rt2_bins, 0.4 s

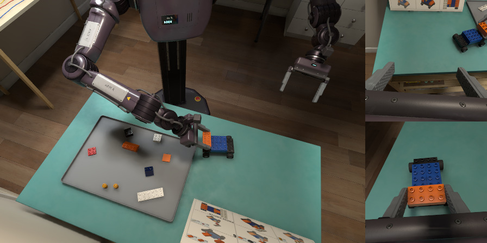R 555 32 82, 17 71 -68, 97 -23 0, 62. L 494 392 199, 61 -46 -64, -61 -80 0, 110. Base. Camera 883 -130 807, -50 10 -86, 20 98 0

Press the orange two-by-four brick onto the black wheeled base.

0 128 128 127 128 128 128 135 128 128 128 128 128 128 0 128 128 128
